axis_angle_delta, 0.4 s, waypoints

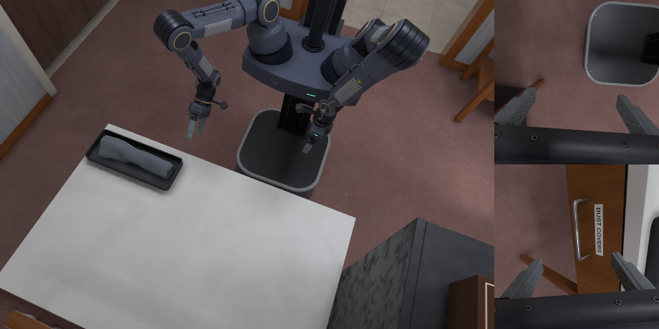R 396 -322 762, 71 -1 -71, 71 -1 71, 93. L 293 111 841, 0 -12 -99, -100 1 0, 110. Base. Camera 1055 96 1940, -45 -13 -88, -36 93 5

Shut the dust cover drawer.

right position: -5.5 -1.4 5.2; rotation: 0.54 0.84 0.00 0.1; gripper: 11.0
left position: 0.0 0.0 0.0
